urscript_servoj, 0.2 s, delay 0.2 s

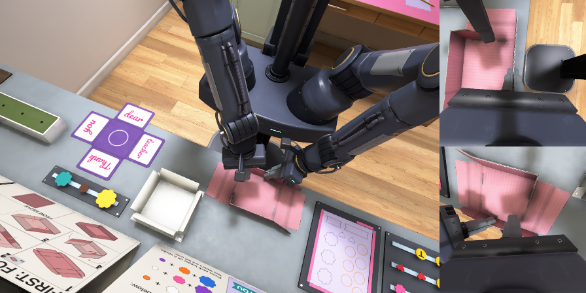R joints -26 47 1 119 -20 17 26, 350 23 61, 1 26 -97, 34 -91 -24, 0. L joints -7 46 -15 139 -65 -23 -31, 303 88 27, 11 -50 -86, -99 -1 -12, 1. Torso joints 543. Base. Camera 694 9 745, -50 -12 -86, -36 93 9
servoj([-0.4611, 0.8241, 0.0242, 2.0739, -0.3486, 0.2930, 0.4623]) # right
rq_move(255) # right
servoj([-0.1291, 0.8047, -0.2559, 2.4246, -1.1265, -0.4047, -0.5431]) # left
rq_move(253) # left
set_torso([0.543])
set_base([0.000, 0.000, 0.0000])

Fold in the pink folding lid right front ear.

servoj([-0.5593, 0.8273, -0.0912, 2.3281, -0.3136, 0.0345, 0.5685]) # right
servoj([-0.1259, 0.8066, -0.2523, 2.4210, -1.1318, -0.4019, -0.5369]) # left
rq_move(255) # left
set_base([0.000, 0.000, -0.0004])
